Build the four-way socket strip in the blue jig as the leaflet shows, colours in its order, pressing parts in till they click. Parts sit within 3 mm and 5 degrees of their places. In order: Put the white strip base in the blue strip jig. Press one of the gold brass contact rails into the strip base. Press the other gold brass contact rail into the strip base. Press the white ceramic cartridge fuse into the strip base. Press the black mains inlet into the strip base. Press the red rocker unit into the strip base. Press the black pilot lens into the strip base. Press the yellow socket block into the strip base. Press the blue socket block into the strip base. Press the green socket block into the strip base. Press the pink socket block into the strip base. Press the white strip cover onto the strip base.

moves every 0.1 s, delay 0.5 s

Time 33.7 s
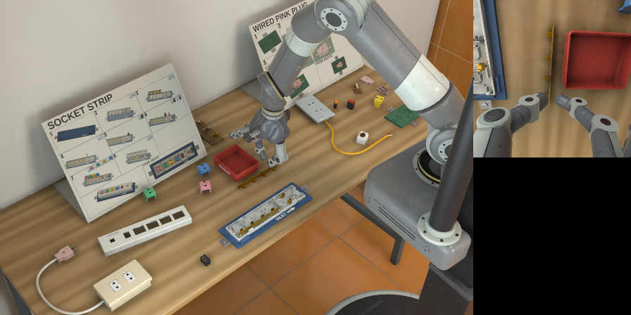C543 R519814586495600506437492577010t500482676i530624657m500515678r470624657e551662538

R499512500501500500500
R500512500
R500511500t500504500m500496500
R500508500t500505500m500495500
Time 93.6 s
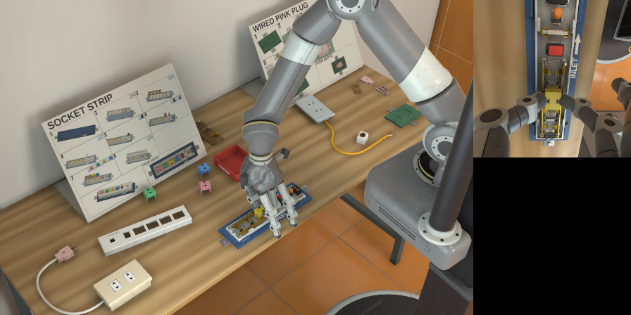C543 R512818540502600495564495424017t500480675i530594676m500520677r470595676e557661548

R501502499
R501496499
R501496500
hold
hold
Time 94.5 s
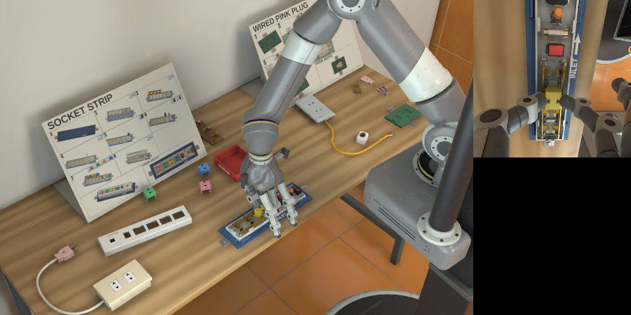C543 R512817540502600495564495424017t500480674i530594676m500520677r470595676e557661548

Rt500499500m500501500
Rt500498500m500502500
Rt500497500m500503500
Rt500496500m500503500
Rt500493500i500514493m500505500r500515492
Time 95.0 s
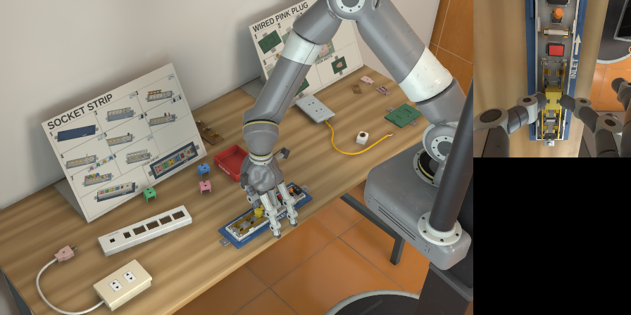C543 R512818540502600495564495424018t500480674i530594676m500521677r470595676e557662549

R500501500t500493501i500517491r500517491
Ri500521488r500520488
R500499500i500515490m500501501r500516489
R500494500i500512491r500513490
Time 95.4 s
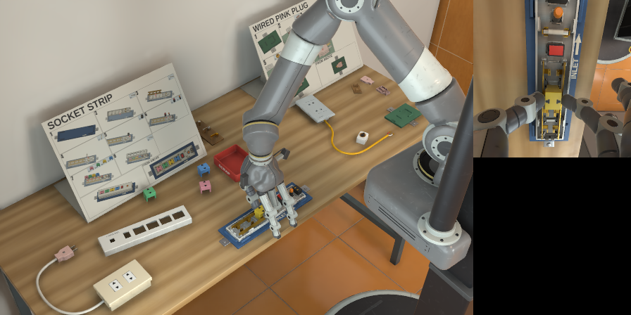C543 R512818540502600495564495424024t500477675i530594676m500524677r470595676e557662549

R500489500t500501500i500510492m500498500r500509492
R498483503t500507498i500505497m500490497r500503498
R494479508t500502500i500504497m500498500r500503498
R485482517500502500500t500507498i500498502m500488497r500498501
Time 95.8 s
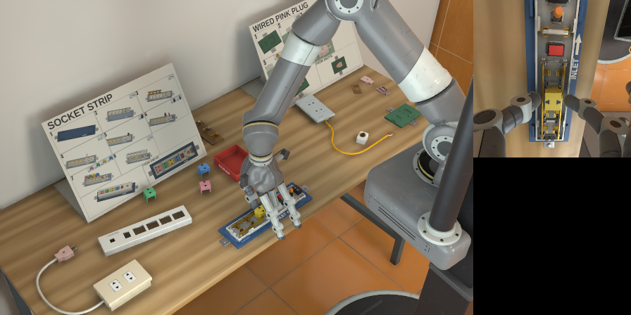C543 R512818540502600495564495424034t500470676i530615665m500528678r470615665e557662549

R476488526500503500500t500498501i500501499m500503501r500501499
R469494533501503500500m500503501r500501499e494511510
R466496537501503500500r500503497e490514510
R465498537501504500500r500505496
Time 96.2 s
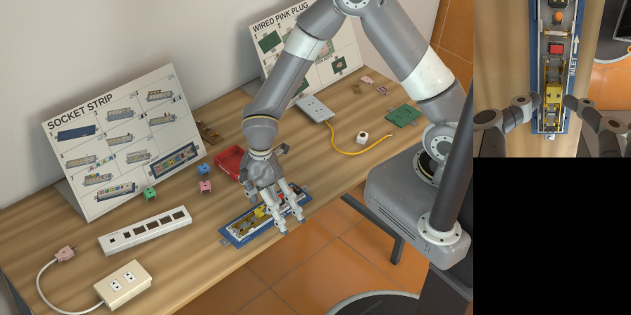C543 R511811542502600496564495424026t500474675i530624657m500523677r470624658e561658549

R465499539501504501500
R465501538502504501500
R466501537502504501500
R469502533502504501500
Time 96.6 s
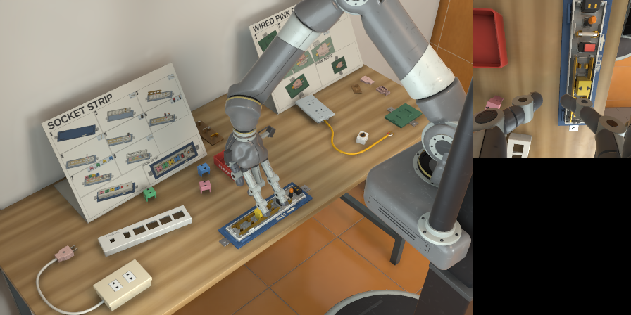C543 R498807555502600496561496421028t500473675i530623659m500524678r470622660e560662554

R473504530502504501500
R478506524501503501500
R483508517501502501500
R491509510
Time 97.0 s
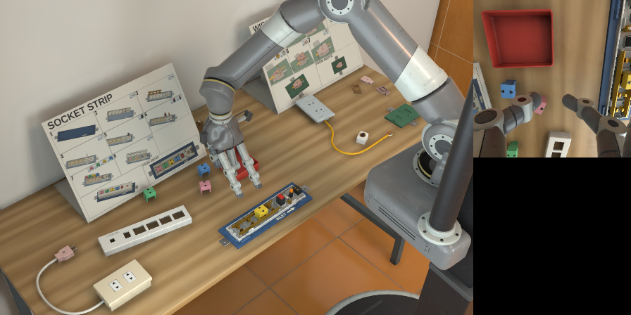C543 R483807573502600498556497417030t500472676i530623658m500525678r470623658e554672560

R497508503
R500505500
hold
R500500500
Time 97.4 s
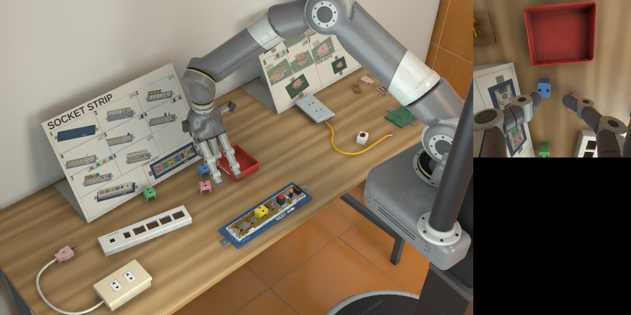C543 R473810584501600499552498414030t500472676i530623658m500525678r470624658e548682564

hold
R500501500
R500504500
R500508500
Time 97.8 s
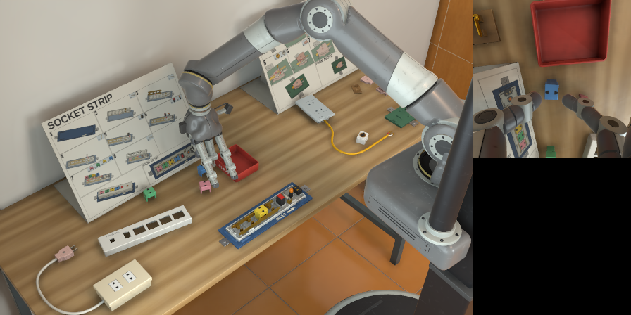C543 R472812585501600499551499414030t500472676i530623658m500525678r470624658e547684564

R500512500
R500514500t500504500m500496500r500501499
R500512500m500495500
R500508500t500505500
R500504500t500505500m500495500
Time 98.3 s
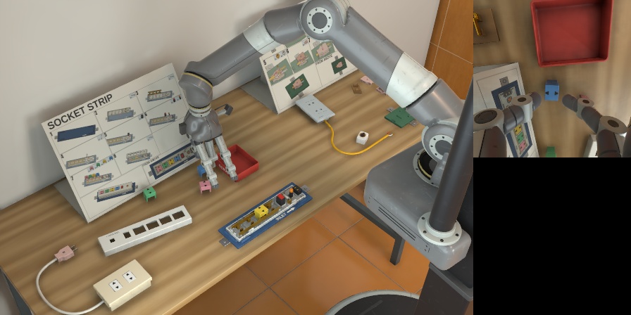C543 R472814585501600499552499414030t500472676i530623658m500525678r470624658e547685564

Rt500501500m500495500
Rt500508497i500499500m500485495r500500499
Rt500518492i500496503m500471486r500497503
Rt500527487i500493506m500460477r500493505
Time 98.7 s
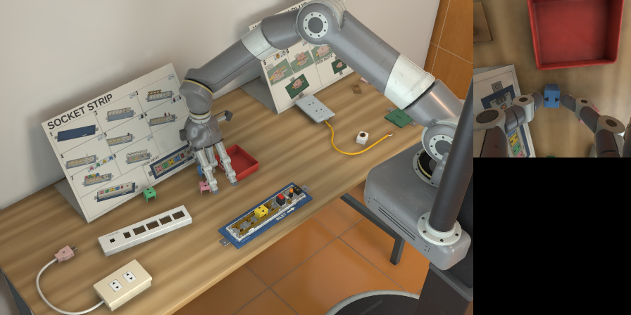C543 R472819585501600499552499414023t500475676i530623658m500521678r470623659e545688565

Ri500493505r500493506
Rt500527488i500495504m500461478r500492506
R500494500i500495504r500492505
R501487500i500493504r500492505
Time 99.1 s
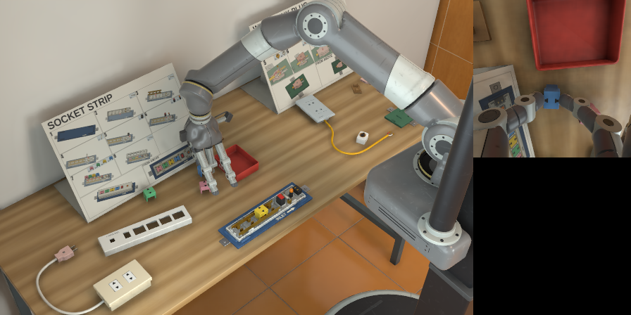C543 R472820585501600499552499414018t500477675i530619662m500519678r470620661e545688565

R504479498i500496502r500493504
R508475494500499500500i500497502m500460478r500492505
R518476486499498500500i500494503r500492504
R528480477499497500500
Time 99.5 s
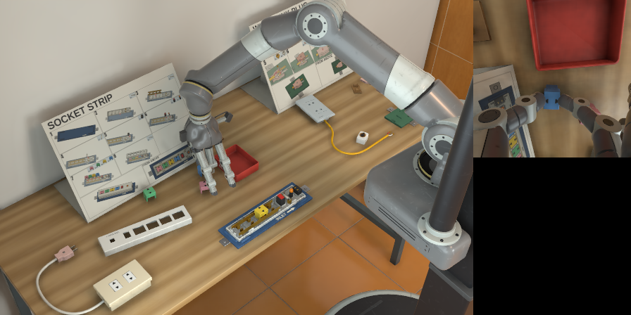C543 R472819585501600499552499414017t500478675i530612668m500518677r470611668e545688565

R536486471500497500500i500496502
R541491468500496499500i500495502r500496502e520468484
R543496466499496499500e518472484
R543499466499496499500
